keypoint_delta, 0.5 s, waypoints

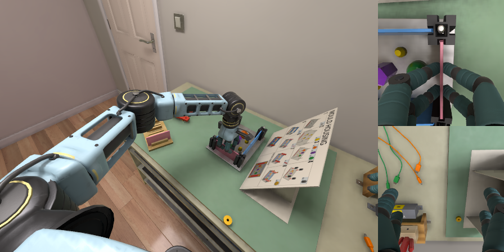R 473 330 104, 0 100 0, -76 0 65, 112, tips 19 -66 131, 19 66 131, -19 66 131, -19 -66 131. L 165 523 387, 9 99 -9, -69 0 -72, 0, tips 19 7 130, 19 -6 130, -19 -6 130, -19 7 131. Base. Head 27 45. Camera 604, 0 71 71, 100 0 0

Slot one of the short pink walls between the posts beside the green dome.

R500500500500500501500501501i500500500m500500500r500500500 L500500500495500495507500507t500506500i500493500m500493500r500506500 B500500500
